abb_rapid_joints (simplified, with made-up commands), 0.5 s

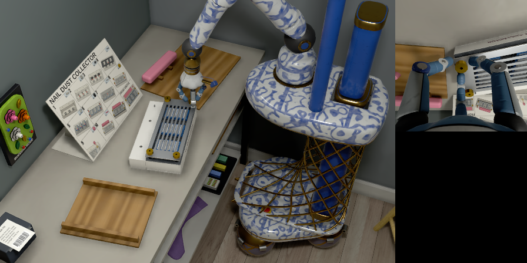R joints -35 34 -8 121 9 25 -39, 407 182 94, 2 0 -100, 52 85 1, 35, tips 0 -26 146, 22 12 146, -22 12 146. Torso joints 581. Base. Camera -220 1583 1462, 28 -65 -71, -92 -39 -1
MoveAbsJ [-34.7,33.6,-7.8,121.3,9.1,24.5,-38.8], v10, fine, tool0;
g_MoveTo 34.9;
Set_thumb [0.0,-26.0,146.4];
Set_index [21.9,12.4,146.2];
Set_middle [-21.9,12.3,146.1];
Set_torso [580.6];
Set_base [0.0,0.0,0.0];

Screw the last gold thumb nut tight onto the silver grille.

MoveAbsJ [-29.0,33.4,-1.2,120.9,0.6,24.8,-56.9], v60, fine, tool0;
g_MoveTo 35.1;
Set_thumb [0.0,-25.4,146.3];
Set_index [22.2,12.0,146.1];
Set_middle [-21.3,12.8,146.0];
Set_base [0.1,0.0,0.0];
